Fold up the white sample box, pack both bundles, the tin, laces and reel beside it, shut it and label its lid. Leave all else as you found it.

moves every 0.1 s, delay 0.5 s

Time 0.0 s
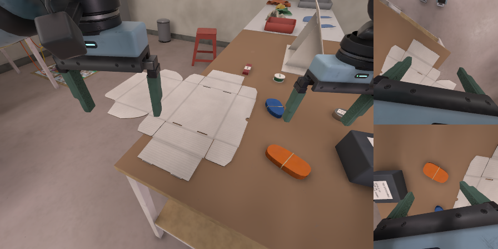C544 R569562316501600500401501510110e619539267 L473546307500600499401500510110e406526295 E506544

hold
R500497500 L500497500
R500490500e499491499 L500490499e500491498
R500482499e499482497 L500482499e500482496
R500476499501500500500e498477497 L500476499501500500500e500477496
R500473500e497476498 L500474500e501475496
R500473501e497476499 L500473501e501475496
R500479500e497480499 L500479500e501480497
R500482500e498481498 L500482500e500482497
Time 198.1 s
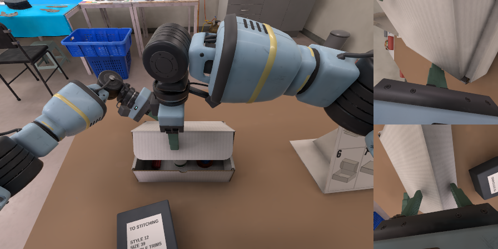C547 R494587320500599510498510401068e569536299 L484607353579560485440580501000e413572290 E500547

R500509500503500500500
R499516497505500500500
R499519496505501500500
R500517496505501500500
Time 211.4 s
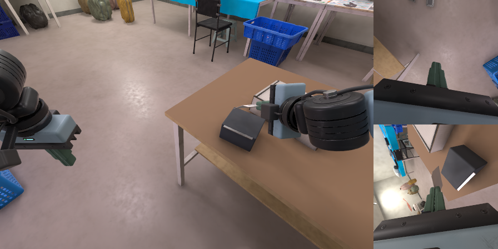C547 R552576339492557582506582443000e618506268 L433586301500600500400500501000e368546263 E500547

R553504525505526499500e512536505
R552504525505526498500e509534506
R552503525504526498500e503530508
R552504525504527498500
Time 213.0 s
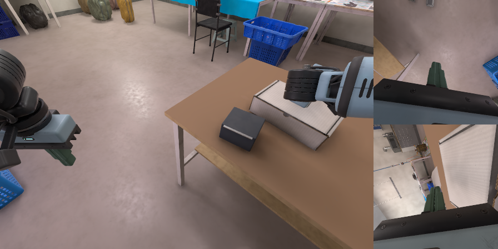C547 R608580366570542557467591473000e616529279 L433586301500600500400500501000e368546263 E500547

R499526502
R498525500
R496521497e495508505
R494518495e495504504
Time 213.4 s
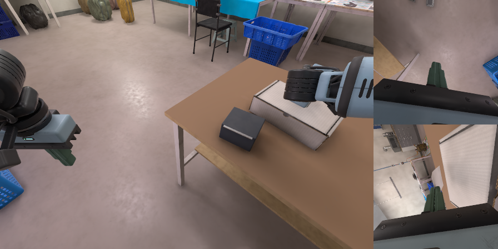C547 R608581366570542558468591473000e616530280 L433586301500600500400500501000e368546263 E500547

R493515495e496505503
R494513495
R495513495
R496511496
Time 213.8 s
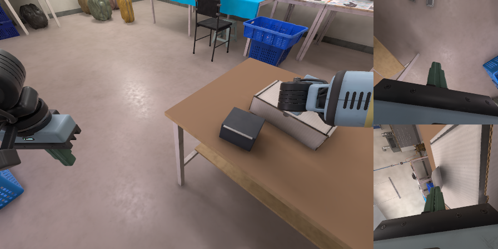C547 R607592366570542558468591473000e614535282 L433586301500600500400500501000e368546263 E500547

R497507498
hold
hold
hold
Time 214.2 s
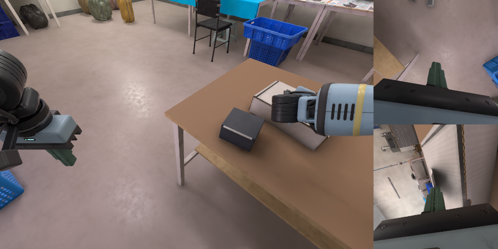C547 R604598364570542558468591473000e612538283 L433587301500600500400500501000e368546263 E500547

R500500500500500500514
hold
hold
hold
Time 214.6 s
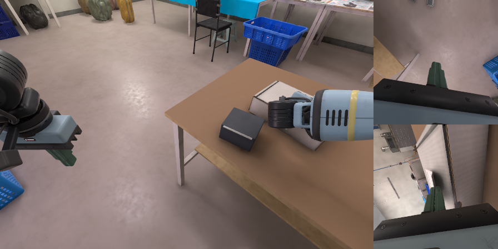C547 R603601363570542558468591473000e612539284 L433587301500600500400500501000e368546263 E500547

R498499499
R495498496
R491497493
R488497490
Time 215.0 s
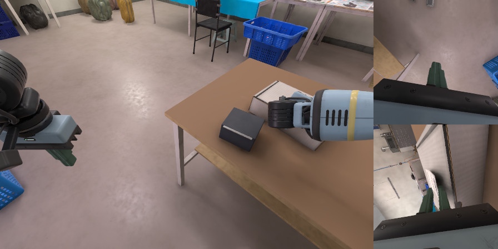C547 R603601363570542558468591473014e612539284 L433586301500600500400500501000e368546263 E500547

R486494489498500503500
R491486492493500508500
R498484498489500512500
R505491504488500514500
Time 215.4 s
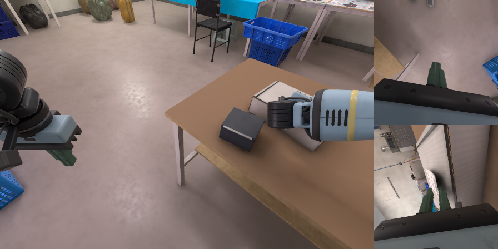C547 R602600362570542558468591473014e612539284 L433587301500600500400500501000e368546263 E500547

R510500509488500514500
R514507512489500514500e505497496
R515510512489500514500
R514510511490500513500
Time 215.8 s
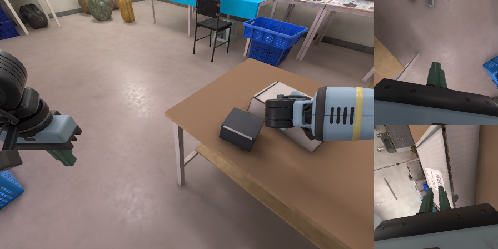C547 R598596359566551555461586467014e614535281 L433587301500600500400500501000e368546263 E500547

R511512509492500510500
R506517505496500505500
R501516501
R500509500
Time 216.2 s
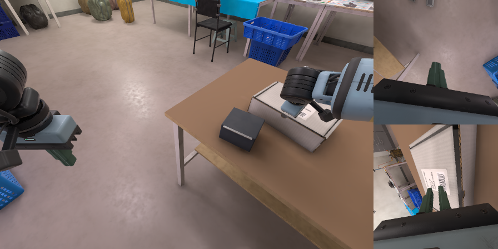C547 R603597363552575542442566452014e617533279 L433586301500600499400500501000e368546263 E500547

R500502499
R500494499
R506488504
R519488516
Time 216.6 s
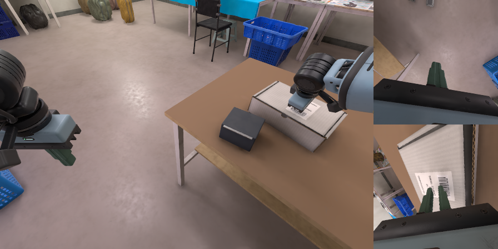C547 R606602366544582536437557448013e616536280 L433586301500600500400500501000e368546263 E500547

R525497521
R516511513e494504505
R505517504
R500510500
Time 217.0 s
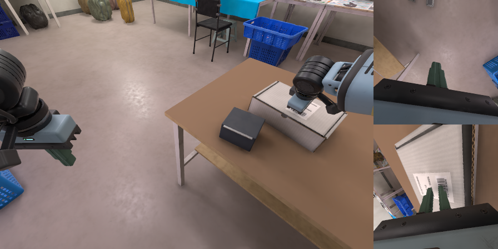C547 R606601365544582536437557448014e617536279 L433586301500600500400500501000e368546263 E500547

R500503499
R500494499
R505488504
R519488515
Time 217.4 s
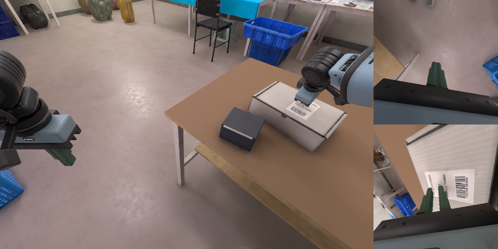C547 R614602372544582536437557448014e614537282 L433586301500600500400500501000e368546263 E500547

R525498520
R516511513
R504516505
R500511501
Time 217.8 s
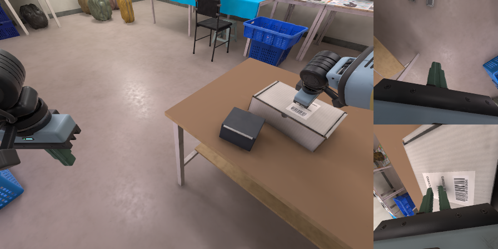C547 R614600372544582536437558448014e614536281 L433586301500600500400500501000e368546263 E500547

R499503500
R500494500
R499489500
R499490499
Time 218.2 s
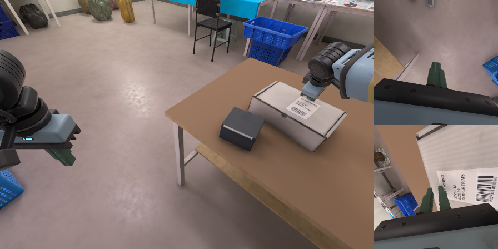C547 R621601378544582536436557448014e611539284 L433586301500600500400500501000e368546263 E500547

hold
hold
hold
hold
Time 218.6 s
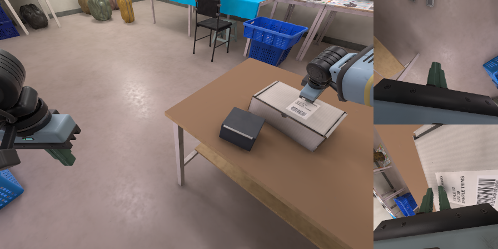C547 R622600378545582536437558448014e611539284 L433586301500600500400500501000e368546263 E500547

R490481492500500500540e506486494 L500500500500500500540
R478463482501500499540e513475488 L500500500500500500540
R468459473504500496540e515474485 L500500499500500500540
R461468467505500493540e512480487 L500500499500500500540
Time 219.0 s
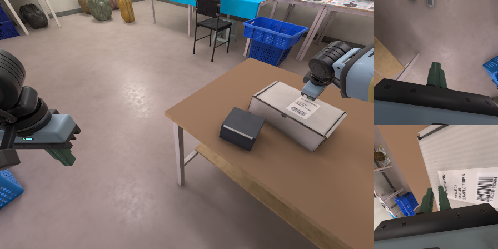C547 R621598378545582536437557448014e612538284 L433586301500600500400500501000e368546263 E500547

R457471464506500492540e508481489 L500500500500500500540
R455472462506500492540e502483494 L500501501500500500540
R453471461506500491534e495481499 L500500500500500500540
R454471462506501491500 L500499500500500500533
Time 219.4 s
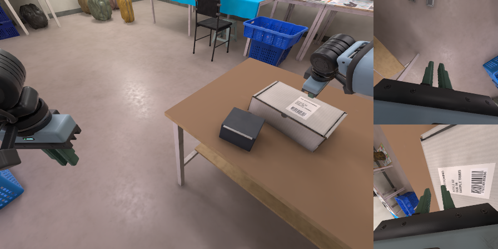C547 R615589373546581538437559449040e616531279 L433586301500600500400500501027e368546263 E500547

R469480474505501494500
R488492490
hold
hold
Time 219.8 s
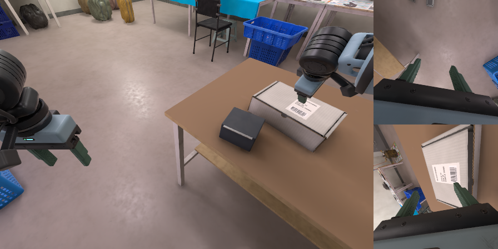C547 R596576358554571545445571455097e617523276 L433586301500600499400500501084e368546263 E500547

hold
hold
hold
hold
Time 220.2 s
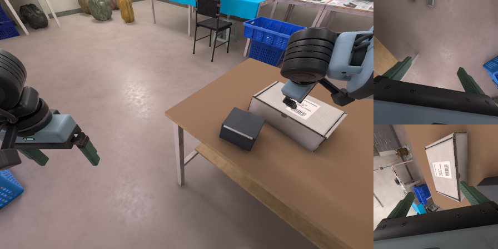C547 R586569349559564549450577460110e615520278 L433586301500600499400500501110e369546263 E500547

hold
hold
hold
hold
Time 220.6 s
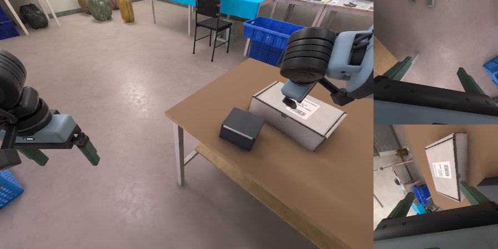C547 R586569349559564549450577460110e615520278 L433586301500600499400500501110e368546263 E500547

hold
hold
hold
hold
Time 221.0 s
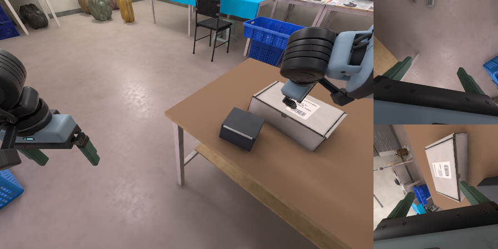C547 R586569349559564549450577459110e615520278 L433586301500600499400500501110e368546263 E500547

hold
hold
hold
hold
